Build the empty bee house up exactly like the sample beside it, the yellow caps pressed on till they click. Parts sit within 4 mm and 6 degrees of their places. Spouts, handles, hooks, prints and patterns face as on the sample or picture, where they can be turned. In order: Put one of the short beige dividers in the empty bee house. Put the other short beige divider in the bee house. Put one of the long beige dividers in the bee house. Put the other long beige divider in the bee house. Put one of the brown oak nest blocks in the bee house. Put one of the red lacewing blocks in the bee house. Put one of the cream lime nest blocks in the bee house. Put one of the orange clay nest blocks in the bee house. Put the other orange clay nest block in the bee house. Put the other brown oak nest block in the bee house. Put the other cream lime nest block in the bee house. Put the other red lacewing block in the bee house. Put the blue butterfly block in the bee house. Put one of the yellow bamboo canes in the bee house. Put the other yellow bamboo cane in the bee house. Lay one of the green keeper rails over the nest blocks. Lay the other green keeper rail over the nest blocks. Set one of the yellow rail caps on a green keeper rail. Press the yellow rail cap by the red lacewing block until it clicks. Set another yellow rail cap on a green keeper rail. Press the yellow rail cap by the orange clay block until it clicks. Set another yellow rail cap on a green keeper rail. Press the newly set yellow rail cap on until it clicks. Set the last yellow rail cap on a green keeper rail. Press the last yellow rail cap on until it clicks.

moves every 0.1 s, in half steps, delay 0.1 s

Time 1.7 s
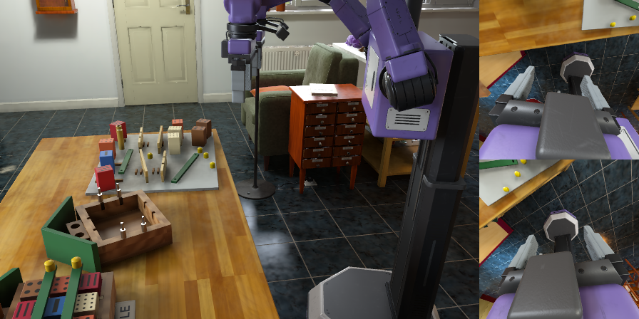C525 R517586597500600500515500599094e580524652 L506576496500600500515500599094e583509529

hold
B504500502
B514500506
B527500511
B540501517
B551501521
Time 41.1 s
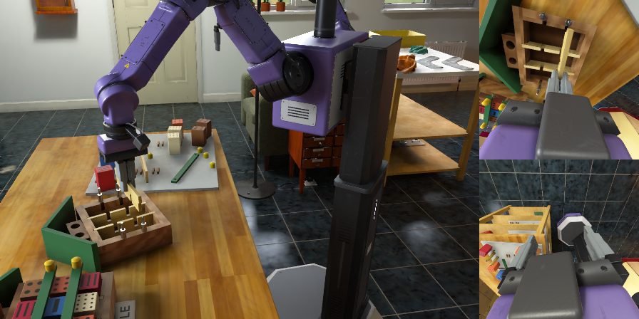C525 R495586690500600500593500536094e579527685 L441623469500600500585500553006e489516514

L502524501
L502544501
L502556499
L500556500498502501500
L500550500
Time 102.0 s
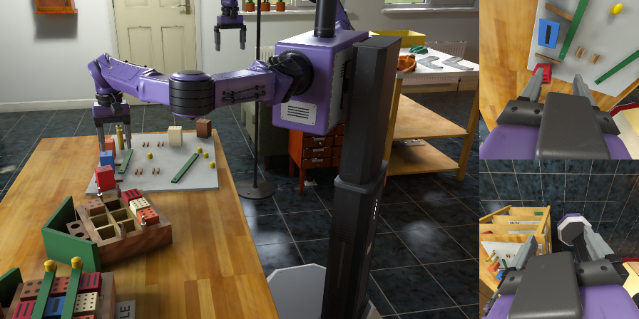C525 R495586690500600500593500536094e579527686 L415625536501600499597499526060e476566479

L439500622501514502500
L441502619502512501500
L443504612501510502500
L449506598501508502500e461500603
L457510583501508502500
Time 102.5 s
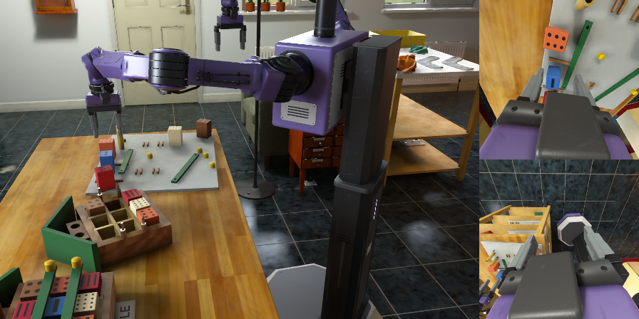C525 R495586690500600500593500536094e579527686 L403626560501600499598499518060e463561503

L469516559
L479516537
L488514516
L493508506
hold
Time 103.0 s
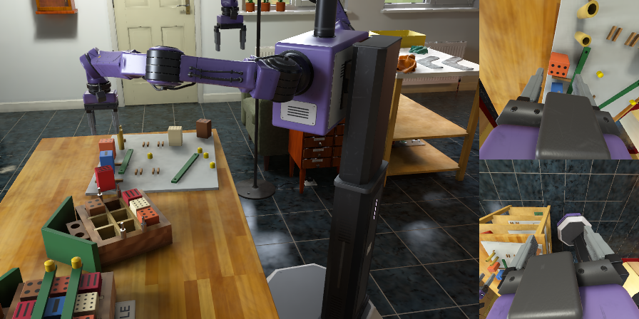C525 R495586690500600500593500536094e579527686 L399629569501600499599499516060e460563513

hold
hold
L499510498
L499522498501502502500
L499540498
L498548499
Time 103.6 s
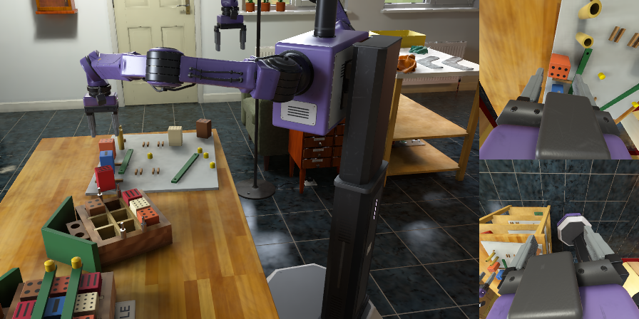C525 R495586690500600500593500536094e579527686 L399632569500600499599500515060e460564513

L500544500502500499500
L500534500
L500518500
hold
L500502500
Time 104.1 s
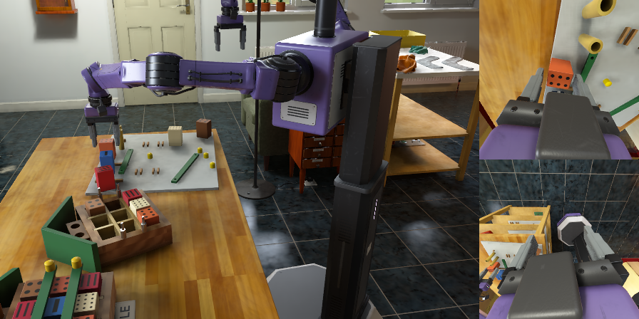C525 R495586690500600500593500536094e579527686 L398639568500600500599500515060e459567513

L500500500500500500480
hold
hold
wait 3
L500490500
L500476500
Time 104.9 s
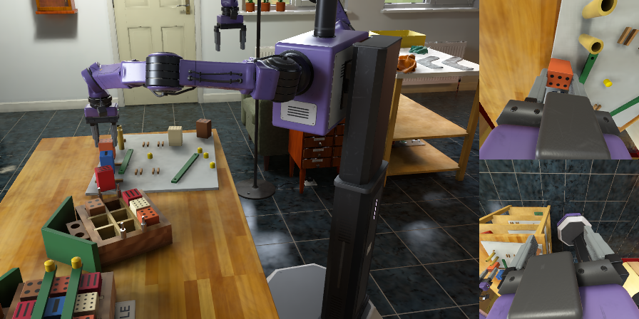C525 R495586690500600500593500536094e579527686 L398639568500600500599500515044e459567513

L501450498500502500500
L504428491500506500500e507480481
L510408470500514500500
L520402446500524500500
L527412419500532500500
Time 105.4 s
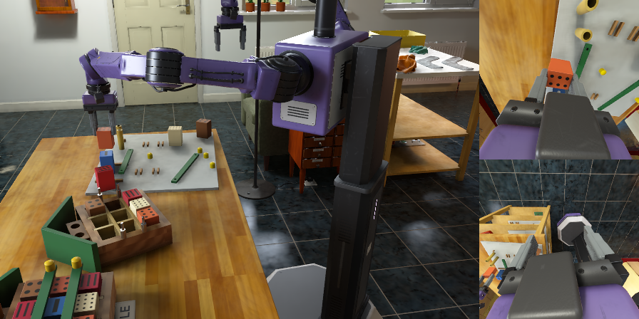C525 R495586690500600500593500536094e579527686 L400624565500600500600500508044e461562507

L535430398500536500500
L538452387499540498500
L541470382498544499500
L539484383498546499500
L540492385498546501500
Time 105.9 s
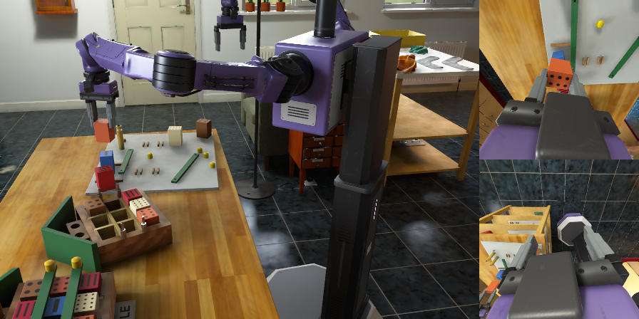C525 R495586690500600500593500536094e579527686 L407614542499600500598501479044e471562486

L538496387499546498500
L538498387499546498500
L536500388499546498500
L536500388500544500500
L538502385498544501500
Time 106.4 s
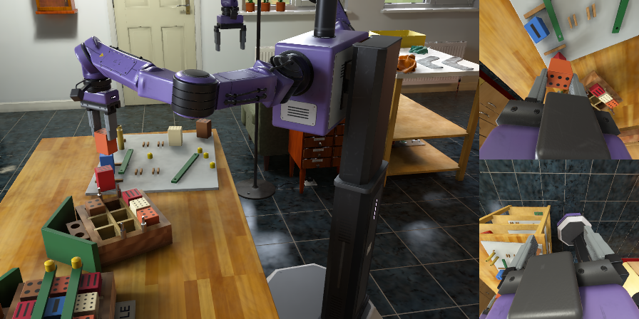C525 R495586690500600500593500536094e579527686 L415613518500600501585501448044e484570470

L539500383498544501500
L542502378498544499500
L541500376499544498500e570544461
L540504378499540498500
L538506385498534499500
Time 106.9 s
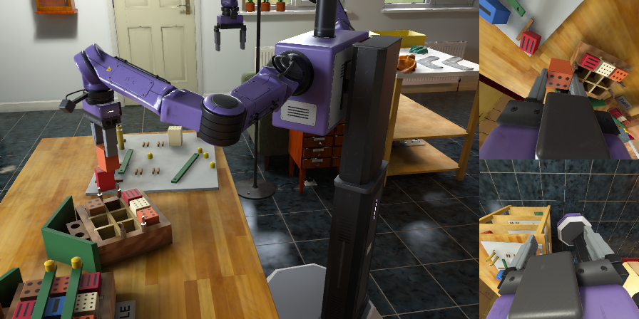C525 R495586690500600500593500536094e579527686 L424614493500600501565501424044e499580461

L534510403498526501500
L528514423498520501500
L519516449
L510516470499508498500
L504512486
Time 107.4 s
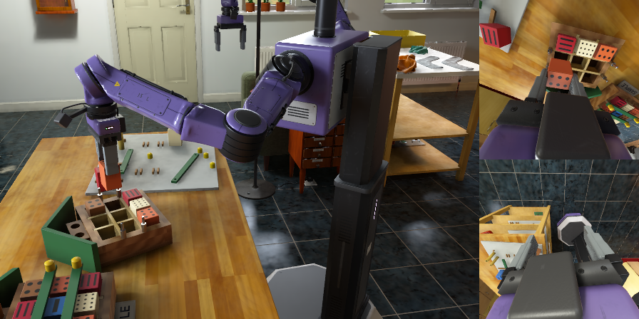C525 R495586690500600500593500536094e579527686 L429616477500600500554500416044e507586458

hold
hold
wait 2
L501510502
L501522502
L501542502
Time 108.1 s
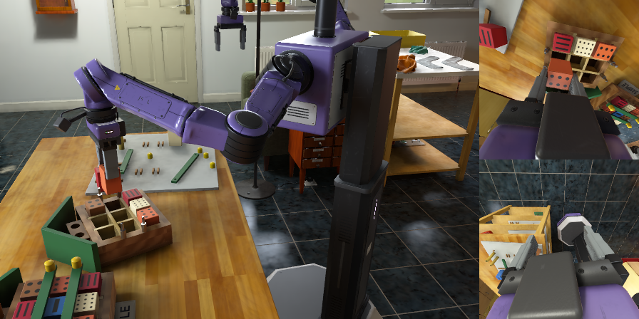C525 R495586690500600500593500536094e579527686 L429618477500600500553500415044e508587458

L501554502
L502554499502498499500
L502548499
L502542499
L500540500500500500500
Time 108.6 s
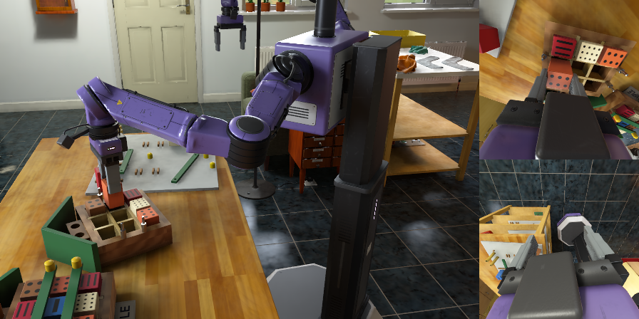C525 R495586690500600500593500536094e579527686 L429629477501600501554500416044e509590458

L500538500
L500538500
L500534500
L500526500
L501516502
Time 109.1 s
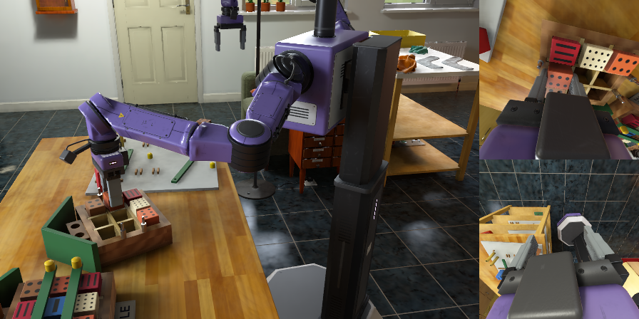C525 R495586690500600500593500536094e579527686 L429637477501600501554500416044e510592459

hold
hold
hold
L502498499500500500510
L502498499500500500507
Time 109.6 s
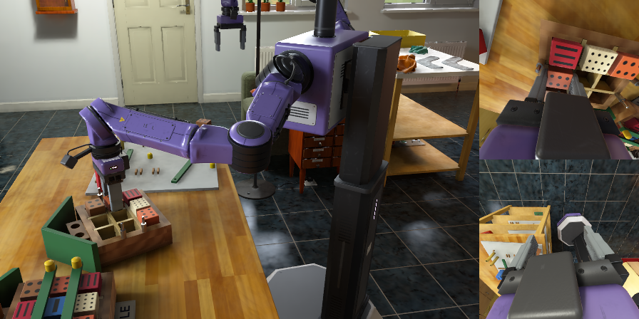C525 R495586690500600500593500536094e579527686 L429639477501600501554500416049e510592459

hold
L500490500
L501478502
L503456512
L508442527500498500500
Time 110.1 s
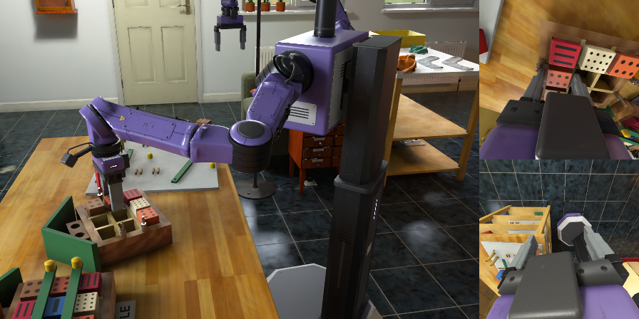C525 R495586690500600500593500536094e579527686 L429636477501600501554500416051e510591458

L519442559500496500500
L528452592500492500500
L538466616500490500500
L540478626500486500508
L541488630500484500500
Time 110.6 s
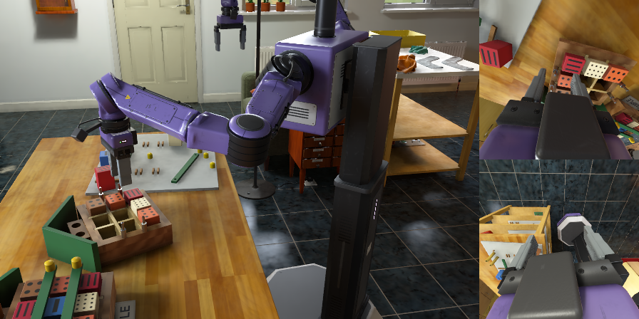C525 R495586690500600500593500536094e579527686 L434626493500600500558500418051e508587458

L542494632501484498500
L542498632501484498500
L542500632502482499500
L542502632502480499500
L542502632502480499500
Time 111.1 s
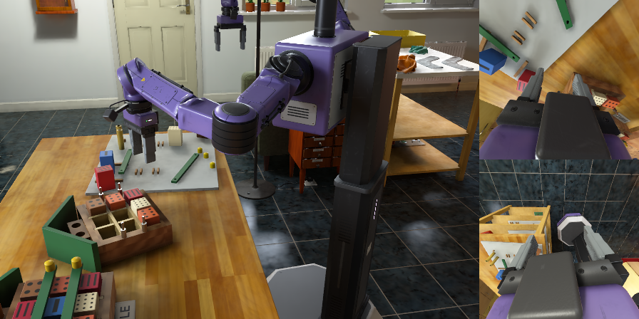C525 R495586690500600500593500536094e579527686 L442625520500600500567500426059e499580461

L542502632502480499500
L542500632500480500500
L541500630500480500500
L541500630500478500500
L542500632502478499500
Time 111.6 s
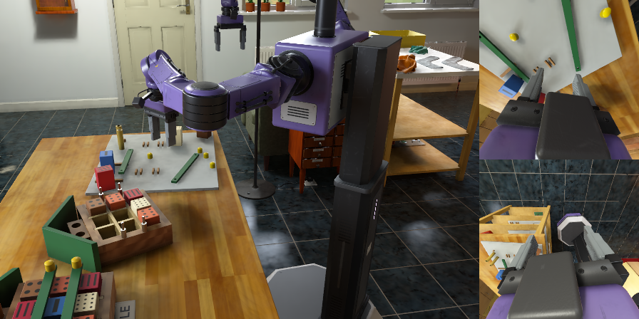C525 R495586690500600500593500536094e579527686 L451625548500600499577500437059e482570472

L542500632502478499500
L542502632502480499500
L540502632502480499500
L540502632502482501500
L540500632502482501500e456460629
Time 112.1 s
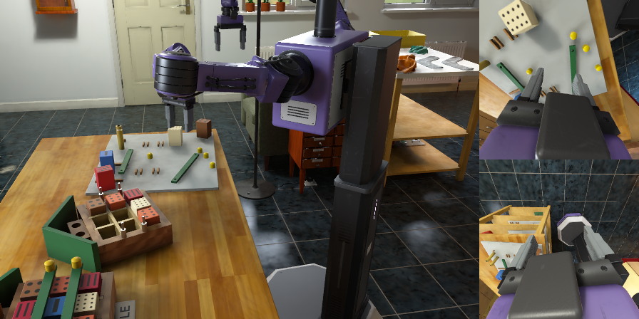C525 R495586690500600500593500536094e579527686 L460625575500600499586499449059e466558496

L540500632502482501500e465468633
L542500632502484499500e476474634
L538502626502486499500e486480631
L536506619502488499500e496486622
L531510601502490501500e501494604
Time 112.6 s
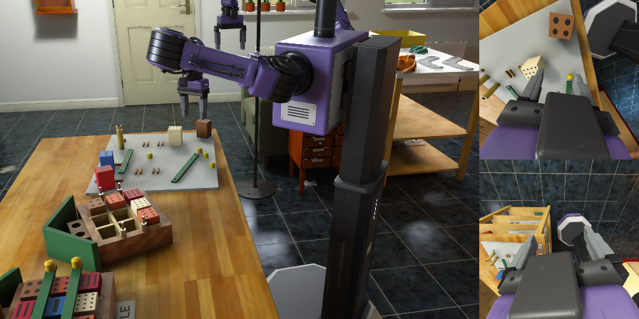C525 R495586690500600500593500536094e579527686 L468625602500600499592500460059e461552524

L525514580502492501500e503502584
L515516554
L509518533
hold
hold
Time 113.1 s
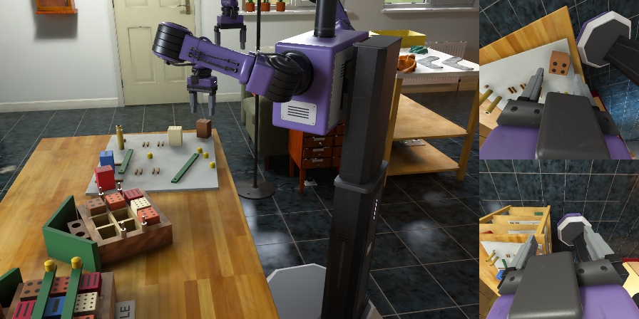C525 R495586690500600500593500536094e579527686 L472629616500600499593500464059e462553536

hold
hold
L500508500
L501516502
L501530502
L501540502
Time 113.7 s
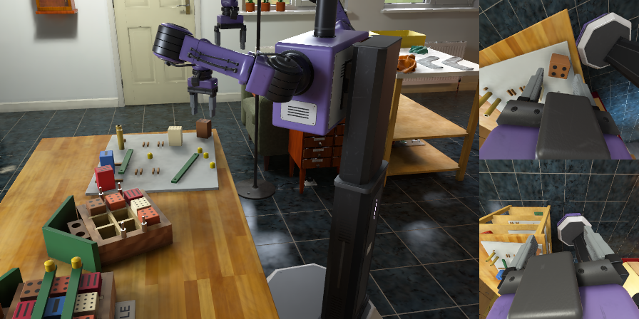C525 R495586690500600500593500536094e579527686 L472631617500600500593500464059e461554537

L499542502
L501538502
L500530500
L500522500
Le497512497
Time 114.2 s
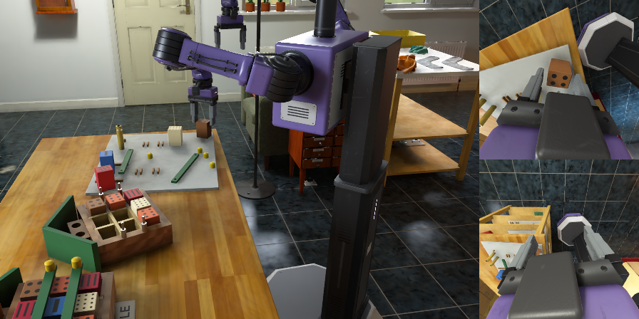C525 R495586690500600500593500536094e579527686 L472639617500600500593500464059e461557539

hold
hold
L500500500500500500480
hold
hold
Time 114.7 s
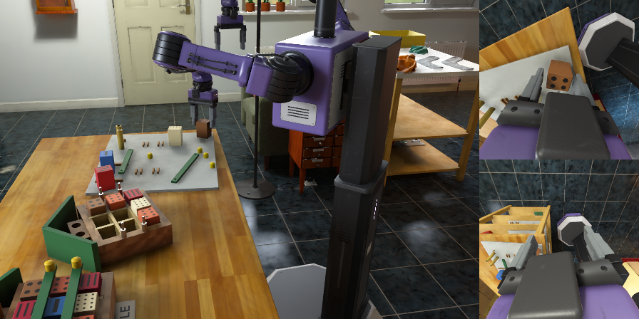C525 R495586690500600500593500536094e579527686 L472640617500600500593500464044e461558538

hold
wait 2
L500488500
L501474498
L501448496
L499426488500502500500
